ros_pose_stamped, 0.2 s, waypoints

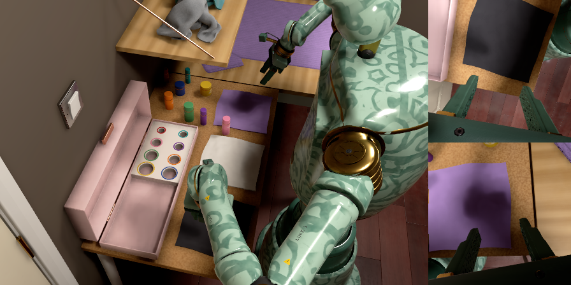R 288 -413 115, 41 7 -91, 16 -99 -1, 56. L 339 252 182, 1 -16 -99, -100 -1 -1, 60. Base. Camera 226 775 1113, 13 -63 -76, -98 -22 2
right_pose: {position: {x: 0.2881, y: -0.4133, z: 0.1154}, orientation: {x: -0.974, y: -0.077, z: -0.211, w: 0.021}}
right_gripper: {position: 0.0555}
left_pose: {position: {x: 0.3392, y: 0.2522, z: 0.1815}, orientation: {x: 0.710, y: -0.700, z: 0.059, w: 0.053}}
left_gripper: {position: 0.0597}
base: {forward: 0.0000, left: 0.0000, turn_left: 0.000}

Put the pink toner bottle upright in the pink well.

right_pose: {position: {x: 0.2883, y: -0.4129, z: 0.1152}, orientation: {x: -0.974, y: -0.077, z: -0.211, w: 0.021}}
left_pose: {position: {x: 0.3393, y: 0.2523, z: 0.1815}, orientation: {x: 0.710, y: -0.700, z: 0.059, w: 0.053}}
